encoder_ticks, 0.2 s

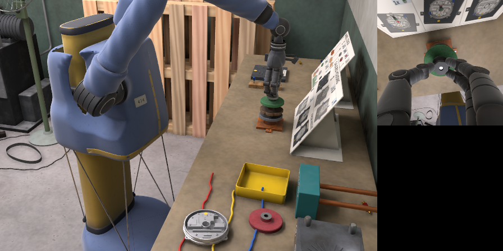R joints 150 -7 -129 96 -34 53 -69, 653 219 164, 1 0 -100, -1 -100 0, 23, tips 0 -24 176, 15 21 177, -15 23 178. Torso joints 454. Base. Camera 1079 -1311 820, -42 77 -47, 88 48 -1
3752,1966,582,3144,1661,2655,1263,23,0,-24,176,15,21,177,-15,23,178,454,0,0,2048

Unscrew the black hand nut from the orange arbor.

3782,1949,542,3156,1749,2666,1027,8,0,2,165,15,4,171,-15,3,170,454,0,0,2048
